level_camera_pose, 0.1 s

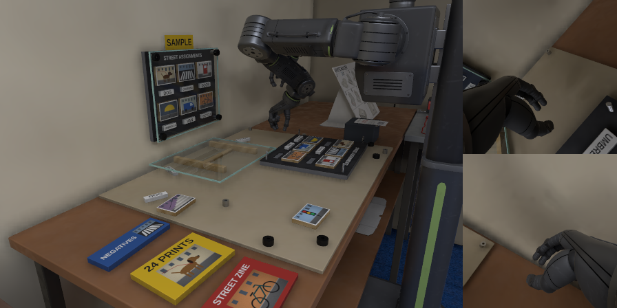R 199 192 1491, -1 100 0, -73 0 68, 24, tips 13 21 104, 20 57 105, 6 58 105, -8 34 55, -18 33 50. L 178 322 1243, 1 100 -1, 76 -1 -65, 25, tips 13 -20 104, 20 -58 105, 6 -58 105, -8 -34 55, -18 -33 50. Base. Camera 394, -1 32 95, 100 2 0
R550548623499600500427500568024t500500500i500500500m500500500r500500500l500500500 L544581561501600499576499435025t500500500i500500500m500500500r500500500l500500500 B500500500

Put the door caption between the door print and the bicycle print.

R550548623500600500427500568024i500499500 L526581565500600500564500423025
